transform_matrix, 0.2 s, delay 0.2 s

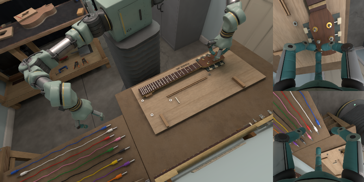R 420 -483 164, 0 0 -100, -36 93 0, 80, tips 0 -48 147, 42 24 147, -42 24 147. L 490 325 89, 0 0 -100, -100 -10 0, 18, tips 0 17 132, 15 -9 133, -14 -8 132. Base. Camera 779 -344 739, -51 17 -84, 55 82 -16
right matrix: -0.933 -0.360 0.004 0.420 -0.360 0.933 0.001 -0.483 -0.004 -0.001 -1.000 0.164; gripper: 0.080; thumb: 0.000 -0.048 0.147; index: 0.042 0.024 0.147; middle: -0.042 0.024 0.147
left matrix: 0.097 -0.995 -0.002 0.490 -0.995 -0.097 -0.005 0.325 0.005 0.002 -1.000 0.089; gripper: 0.018; thumb: 0.000 0.017 0.132; index: 0.015 -0.009 0.133; middle: -0.014 -0.008 0.132
base: 0.000 0.000 0.000

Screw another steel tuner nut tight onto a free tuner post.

right matrix: -0.933 -0.360 0.004 0.421 -0.360 0.933 -0.001 -0.481 -0.003 -0.003 -1.000 0.166
left matrix: 0.096 -0.995 -0.002 0.490 -0.995 -0.096 -0.008 0.327 0.008 0.003 -1.000 0.088; index: 0.014 -0.008 0.132
base: -0.003 -0.019 -0.088
